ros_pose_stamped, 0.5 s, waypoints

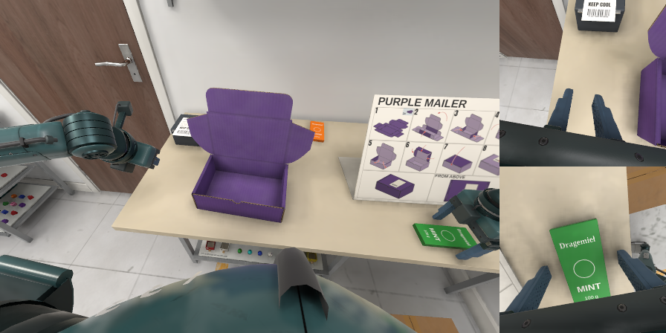R 429 -453 17, 0 0 -100, -100 -9 0, 96. L 432 353 140, 56 17 -81, -1 -98 -20, 29. Base. Head 11 46. Camera 108 15 506, 68 13 -72, 19 -98 0
right_pose: {position: {x: 0.4288, y: -0.4529, z: 0.0173}, orientation: {x: -0.737, y: 0.675, z: -0.002, w: 0.001}}
right_gripper: {position: 0.0959}
left_pose: {position: {x: 0.4320, y: 0.3526, z: 0.1399}, orientation: {x: -0.951, y: 0.033, z: -0.292, w: 0.097}}
left_gripper: {position: 0.0291}
base: {forward: 0.0000, left: 0.0000, turn_left: 0.000}
head: {pan: 0.187, tilt: 0.803}

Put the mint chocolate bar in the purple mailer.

right_gripper: {position: 0.0537}
left_pose: {position: {x: 0.4321, y: 0.3525, z: 0.1398}, orientation: {x: -0.951, y: 0.033, z: -0.292, w: 0.097}}
head: {pan: 0.186, tilt: 0.800}
